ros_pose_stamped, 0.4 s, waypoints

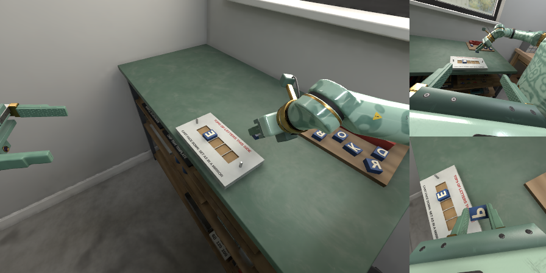R 532 -160 90, 57 22 -79, 36 -93 1, 39. L 399 274 214, 29 -93 -21, -95 -30 -2, 110. Base. Camera 171 -1 434, 69 0 -72, -1 -100 0
right_pose: {position: {x: 0.5320, y: -0.1601, z: 0.0898}, orientation: {x: -0.930, y: -0.177, z: -0.318, w: 0.057}}
right_gripper: {position: 0.0391}
left_pose: {position: {x: 0.3991, y: 0.2743, z: 0.2135}, orientation: {x: 0.622, y: -0.465, z: 0.512, w: 0.368}}
left_gripper: {position: 0.1100}
base: {forward: 0.0000, left: 0.0000, turn_left: 0.000}

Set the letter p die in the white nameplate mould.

right_pose: {position: {x: 0.4925, y: -0.0893, z: 0.0781}, orientation: {x: -0.907, y: -0.268, z: -0.312, w: 0.092}}
right_gripper: {position: 0.0341}
left_pose: {position: {x: 0.3991, y: 0.2744, z: 0.2136}, orientation: {x: 0.622, y: -0.465, z: 0.512, w: 0.368}}
base: {forward: 0.0000, left: -0.0001, turn_left: 0.000}
